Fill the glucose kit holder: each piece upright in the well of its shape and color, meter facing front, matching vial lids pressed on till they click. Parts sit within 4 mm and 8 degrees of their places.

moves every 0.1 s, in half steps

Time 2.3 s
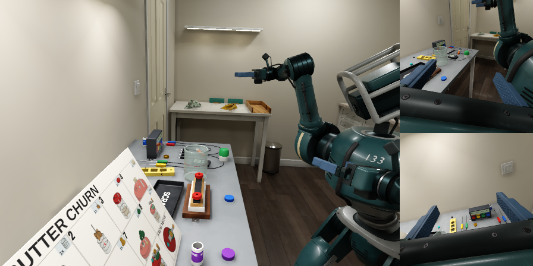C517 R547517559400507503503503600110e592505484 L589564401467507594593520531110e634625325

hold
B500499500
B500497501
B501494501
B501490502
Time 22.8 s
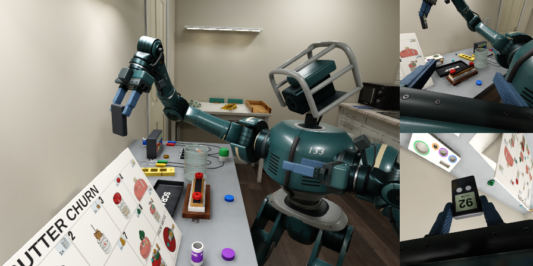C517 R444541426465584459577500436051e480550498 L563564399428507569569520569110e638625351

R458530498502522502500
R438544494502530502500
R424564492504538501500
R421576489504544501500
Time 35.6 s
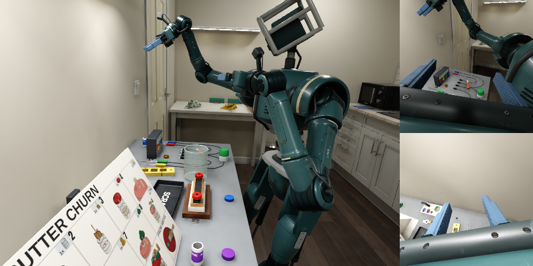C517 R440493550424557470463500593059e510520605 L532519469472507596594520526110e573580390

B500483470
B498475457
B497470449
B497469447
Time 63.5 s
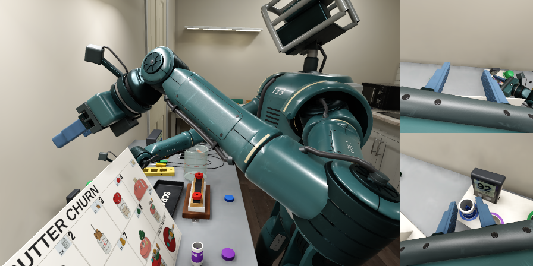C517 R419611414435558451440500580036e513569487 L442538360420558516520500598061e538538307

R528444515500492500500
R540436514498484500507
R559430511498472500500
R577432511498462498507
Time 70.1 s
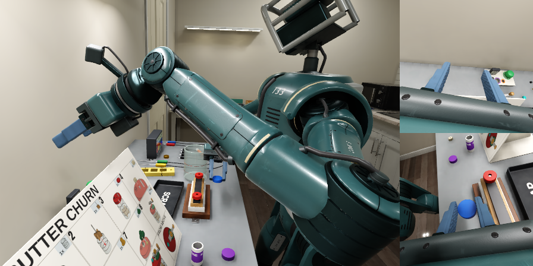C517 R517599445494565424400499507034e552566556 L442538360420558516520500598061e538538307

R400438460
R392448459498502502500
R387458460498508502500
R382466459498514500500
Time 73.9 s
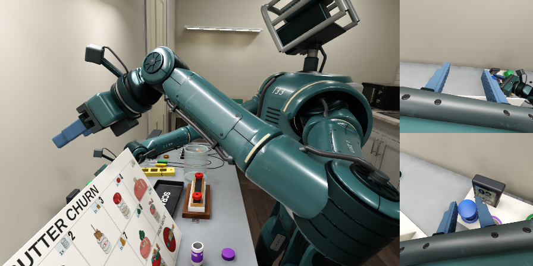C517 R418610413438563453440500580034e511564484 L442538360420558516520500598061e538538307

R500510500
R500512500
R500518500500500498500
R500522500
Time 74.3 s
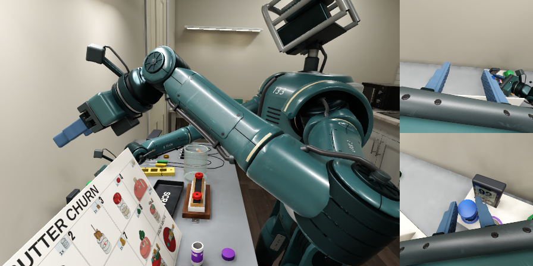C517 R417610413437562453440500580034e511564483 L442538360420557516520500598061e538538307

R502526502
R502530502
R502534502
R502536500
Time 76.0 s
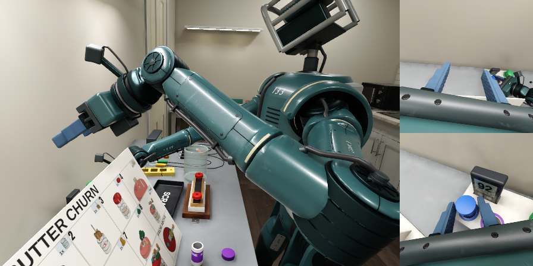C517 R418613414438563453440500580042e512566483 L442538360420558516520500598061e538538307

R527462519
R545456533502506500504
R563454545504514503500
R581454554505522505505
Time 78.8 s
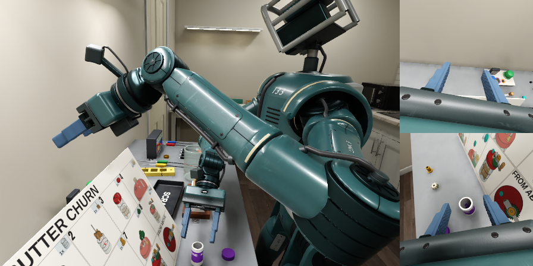C517 R503610380483564425403501524058e516573497 L442538360420558516520500598061e538538307

R500528480
R498534479498500502487
R497530483
R500522490
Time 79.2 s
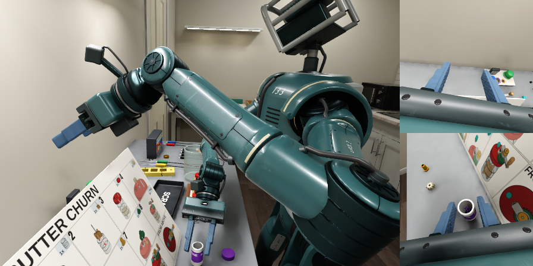C517 R502616376482563424403500524041e518577493 L442538360420558516520500598061e538538307

R499510496
hold
hold
R500500500500500500481
hold
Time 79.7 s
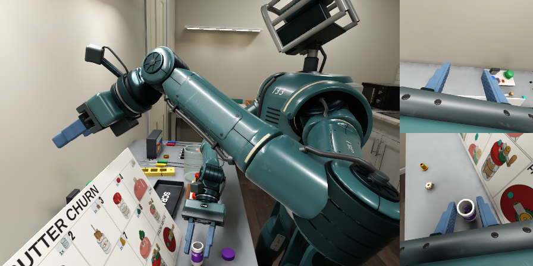C517 R502617376482563424403500524035e518577493 L442538360420558516520500598061e538538307

hold
hold
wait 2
R500492500
R500482500
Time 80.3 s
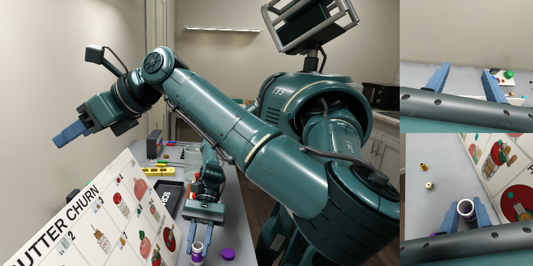C517 R502617376482563424403500524028e518577493 L442538360420558516520500598061e538538307

R500466500502500500500
R500452502
R498440510500504498500e482472511
R493436527500506498500
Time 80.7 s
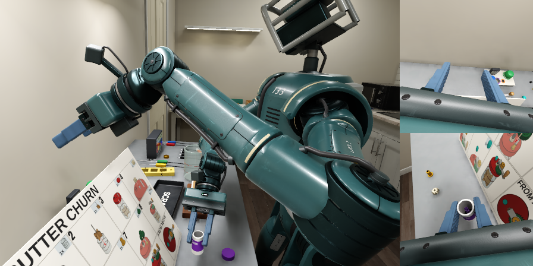C517 R502608377481563425403500525028e515573494 L442538360420558516520500598061e538538307

R488436553500510500500
R481440576500516500500
R471450596498520498500
R461458607500522498500
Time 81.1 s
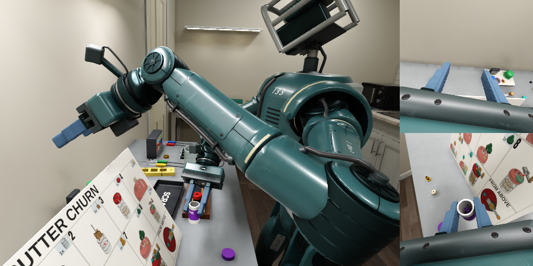C517 R498595392474563427406501535028e515569507 L442538360420557517520500598061e538538307

R446470610500524500500e515474590
R433480605500524500500
R418490596500522500500
R408500586500520500500
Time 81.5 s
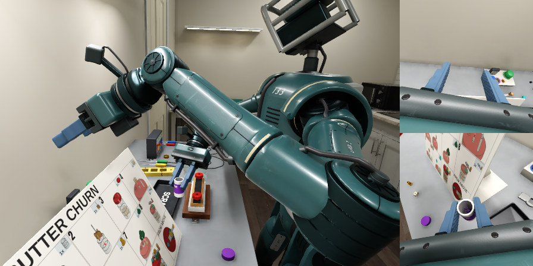C517 R485590414462563433413501550028e519564525 L442538360420557516520500598061e538538307

R395508571500520500500
R387516556500518500500e500484512
R381522538500516500500e487484491
R379526526502516502500
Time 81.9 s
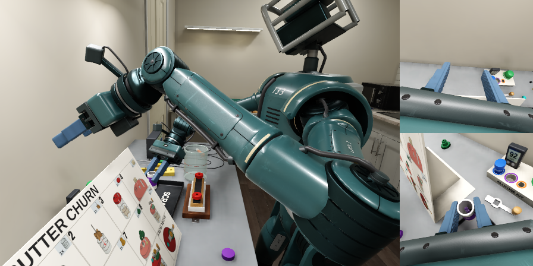C517 R461593426454564438420502561028e519561528 L442538360420558516520500598061e538538307

R377526513502514502500
R377528503500512502500
R377528495500510502500
R382530490502510502500
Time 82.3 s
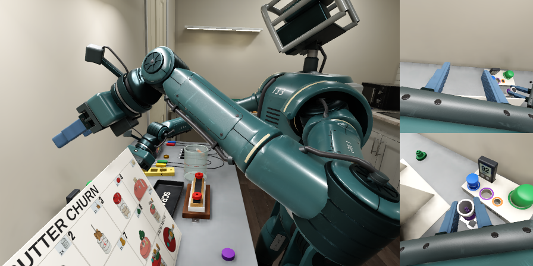C517 R435599428448563442426501567028e513560516 L442538360420558516520500598061e538538307

R403530487502508502500
R427530486500506500500
R455526491500504500500
R479518494
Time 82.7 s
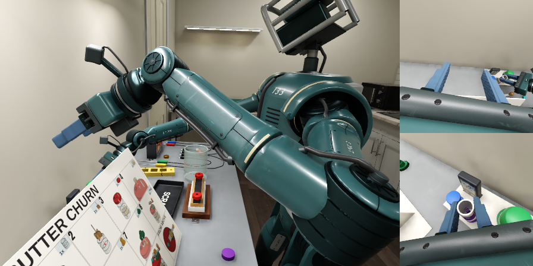C517 R419605426446563445429500571028e509560500 L442538360420558516520500598061e538538307

R494510497
hold
hold
hold
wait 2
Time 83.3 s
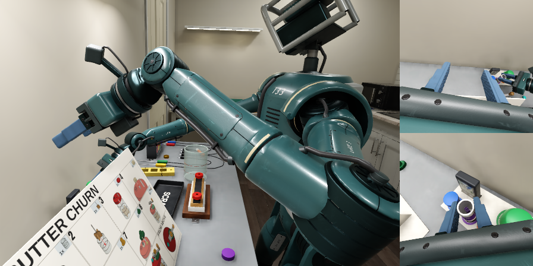C517 R418606425445563445429500571028e509560498 L442538360420558516520500598061e538538307

R500504498
R500508498500500502500
R500508498
R500508498
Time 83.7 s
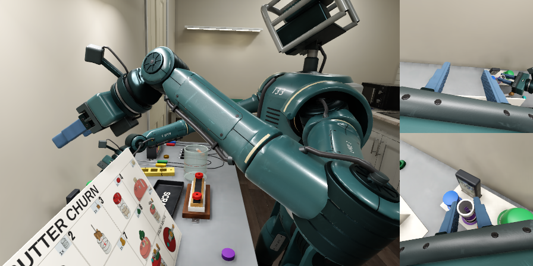C517 R418607425445563445429500571028e510561498 L442538360420558516520500598061e538538307

R500508498
R500510498
R500510498
R500512500
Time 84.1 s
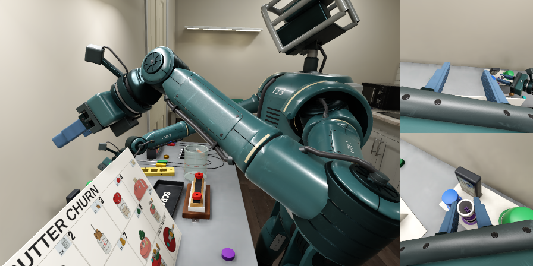C517 R418610425445563445429500571028e510562497 L442538360420558516520500598061e538538307

R500512500
R500512500
R500510500
R500512500
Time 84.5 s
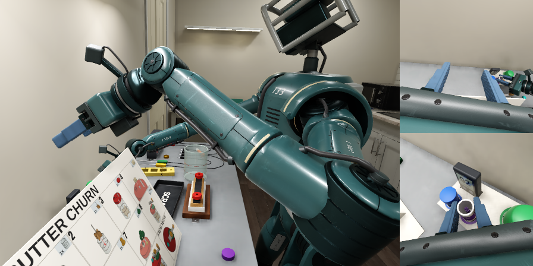C517 R418612425445563445429500571028e510563496 L442538360420558516520500598061e538538307

R500512500
R500512500
R500512500
R500512500
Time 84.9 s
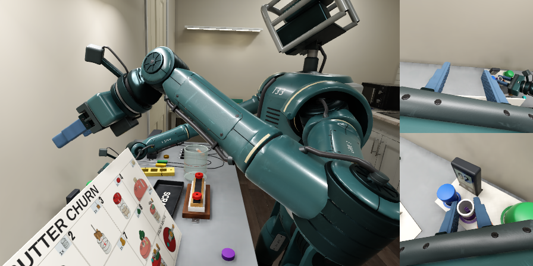C517 R418615425445563445429500571028e511564495 L442538360420558516520500598061e538538307

R500512500
R500510500
hold
hold
hold
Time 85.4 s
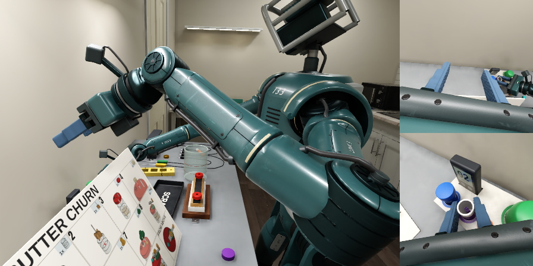C517 R418616425445563445429500571028e511565494 L442538360420557516520500598061e538538307

R500506500500500500510
R500504500500500500508
hold
R500496502
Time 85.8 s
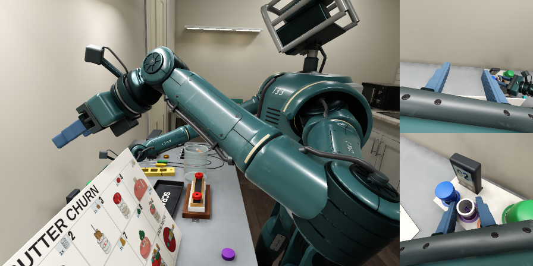C517 R418616425445563445429500571036e511565494 L442538360420558516520500598061e538538307

R501490504
R505484507
R512472510
R517456516
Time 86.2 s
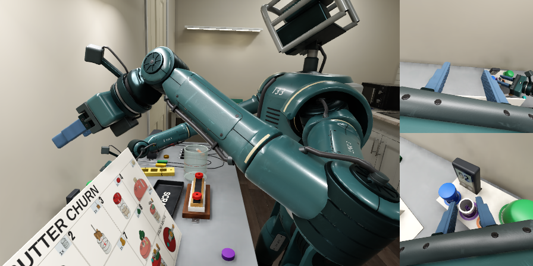C517 R420612426444563445430500571036e511564498 L442538360420558516520500598061e538538307

R521436516
R524420513500498500504
R523404506498496498500
R523390498498496498508
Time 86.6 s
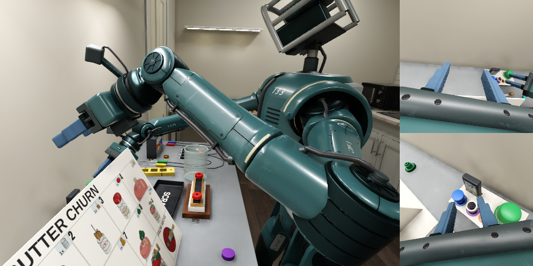C517 R425594429446563444429500570044e510558510 L442538360420558516520500598061e538538307

R526380491498496498500
R534378484498494498505e490436522
R543382478498492498500e493442517
R552388473498490498504e495448513
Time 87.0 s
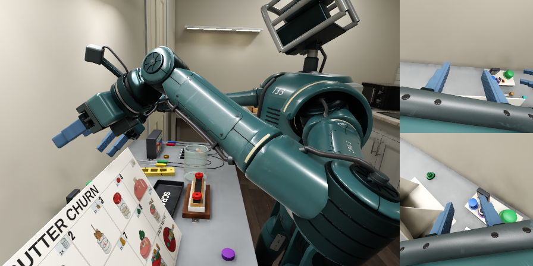C517 R433568425449563441426502567053e508545515 L442538360420558516520500598061e538538307

R565398468498490498500e496452509
R576406464500488498504
R588420458500486500500
R597434453500484500504
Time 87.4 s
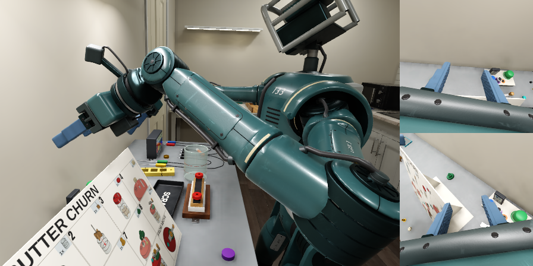C517 R450550417455563437420502560061e508536517 L442538360420558516520500598061e538538307

R605454449500484500500
R613468444500482500503
R614490445500480500500
R614508445500478500503
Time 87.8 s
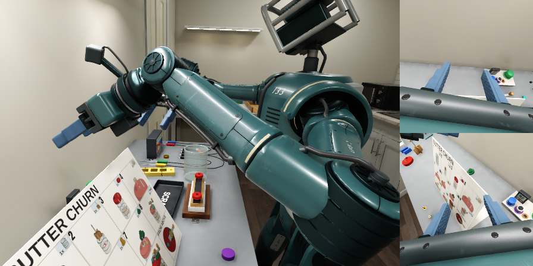C517 R473544406463563431413502549067e507532515 L442538360420558516520500598061e538538307

R614530447502478500500
R609546450502476502500
R603562452500476502500e495528475
R596574457500476500503 Le502500498
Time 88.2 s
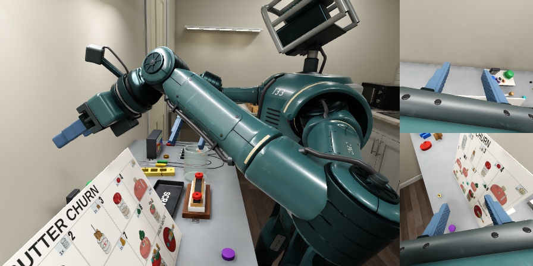C517 R496555395474563427406500533070e506536510 L442539360420558516520500598061e538538307

R589586462500474500500
R580594466500474500500
R568608472500474500500
R559612477500476500500
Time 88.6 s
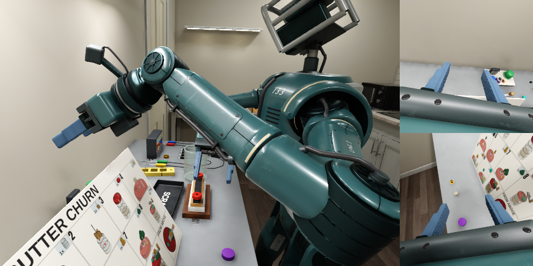C517 R512576389488563423401500515070e507548506 L442538360420558516520500598061e538538307

R550618481500476500500
R541620486500476500503e516554491
R532624492500478500500e516544493
R525622495500478500500
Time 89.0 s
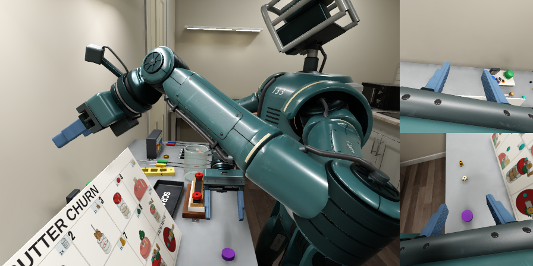C517 R520602386501563422400500498073e510560504 L442538360420558516520500598061e538538307

R519608497500482500500
R515588499500486500500
R511560498502492500500
R504534499502496500500
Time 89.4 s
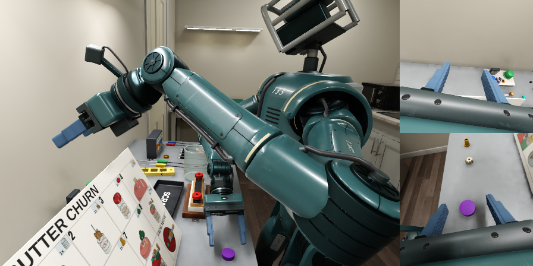C517 R523618385508563423401500489073e512567501 L442538360420558516520500598061e538538307

R502514500
hold
hold
R498500500
R498500500500500500492
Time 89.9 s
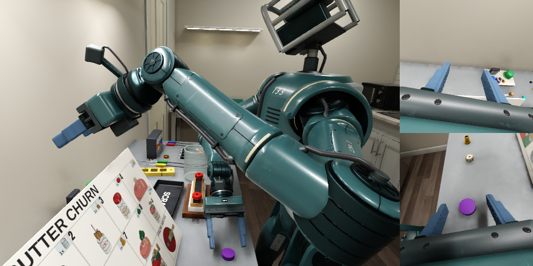C517 R523619385508563423401500489073e513567501 L442538360420558516520500598061e538538307

R501502496
R501506494498500500480
R502508492
R502506492
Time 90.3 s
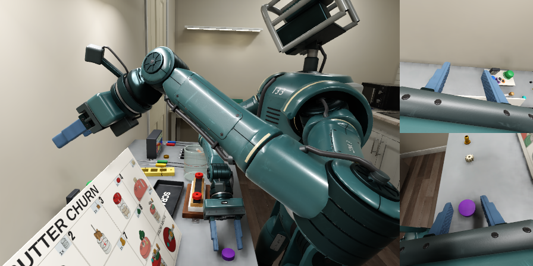C517 R523620384508563422401500489053e513568500 L442538360420558516520500598061e538538307

R502506492
R502508492
R501508496
R500510498
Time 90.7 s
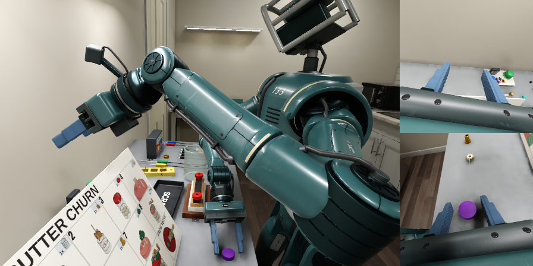C517 R524622383509563422401500489053e514569499 L442538360420558516520500598061e538538307

R500510500
R500510500
R500512500
R500512500
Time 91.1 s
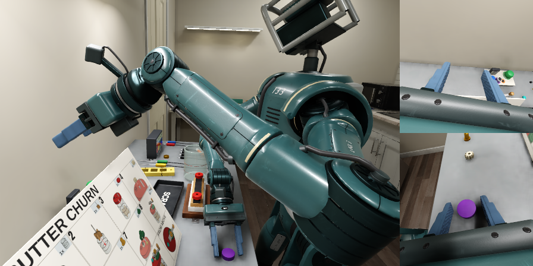C517 R524624383508562422401500489053e514570498 L442538360420558516520500598061e538538307

R500500500
hold
hold
hold
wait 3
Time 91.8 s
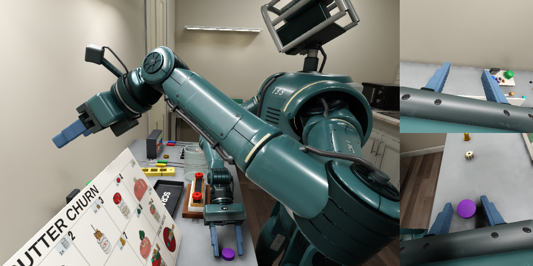C517 R524624383508563422401500489053e514570498 L442538360420558516520500598061e538538307

R500500500500500500464
hold
hold
hold
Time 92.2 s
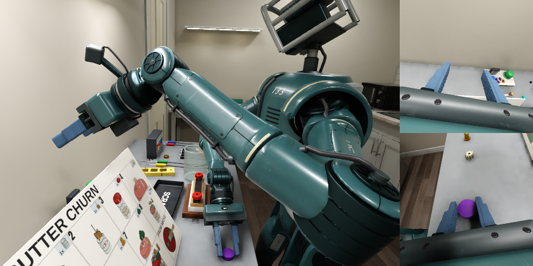C517 R524624383508563422401500489034e514570498 L442538360420558516520500598061e538538307

hold
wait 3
R502490502
R501480504
R494462511500506500500
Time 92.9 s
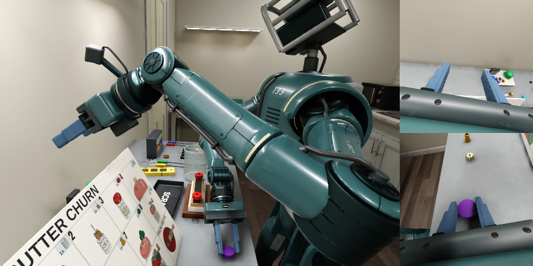C517 R524622383508563422401500489034e514570499 L442538360420558516520500598061e538538307

R486444520500512498500
R471430535500522498500
R454422550500530500500e505488558
R437428565500536500500e508482567
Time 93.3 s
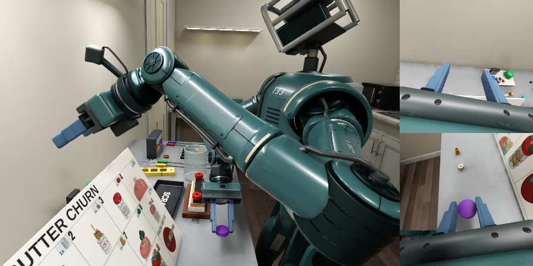C517 R518608390497563422400501504034e515568508 L442538360420558516520500598061e538538307

R421436574500540498500
R408448576500538498500
R400458575500534498500
R395470571500532498500e511470551
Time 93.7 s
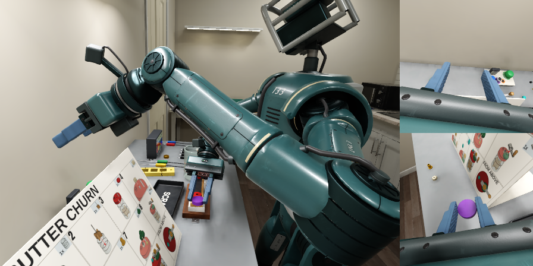C517 R499596406477563426405502531034e517563522 L442538360420557516520500598061e538538307

R389480570500530500500e510470545
R384488565500528500500e506472534
R382494561498526500500e504478523
R379498556500524500500e500482512
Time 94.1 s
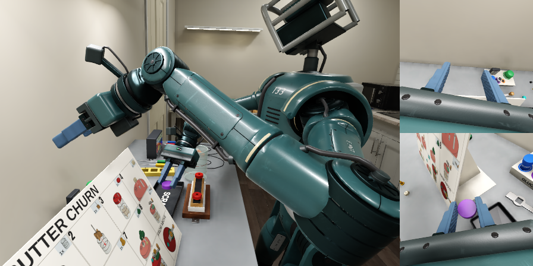C517 R475593420463563432413503550034e519557530 L442538360420558516520500598061e538538307

R378504552500524500500e494486499
R378510544500522500500e487488485
R377516536502520502500
R377522527502518502500
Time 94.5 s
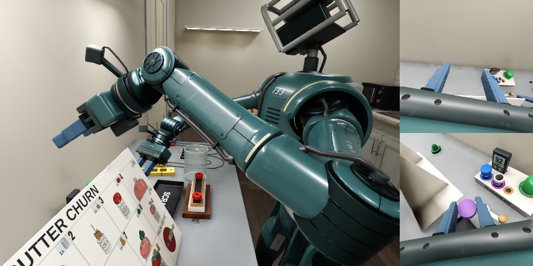C517 R449595430453563439422503563034e516555527 L442538360420558516520500598061e538538307

R381526516502516502500
R399530507501512504500
R423532499503510505500
R454528497
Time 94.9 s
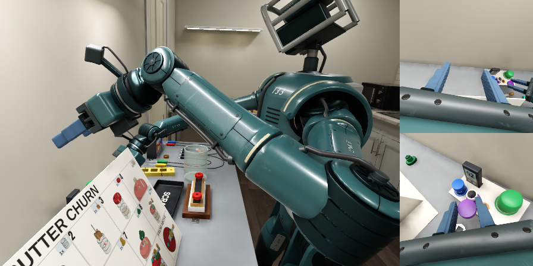C517 R428601432446563444428501570034e511556515 L442538360420558516520500598061e538538307

R478518496
R492510498
hold
R502502498
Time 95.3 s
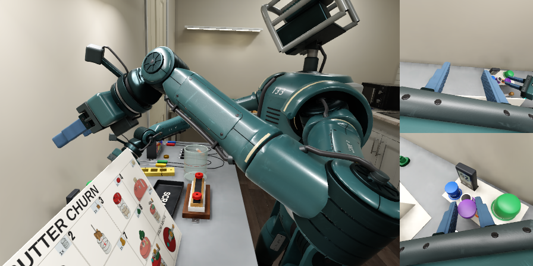C517 R424603432445563445429500570034e511557512 L442538360420558516520500598061e538538307

hold
R500502498
R492504490
R483506481
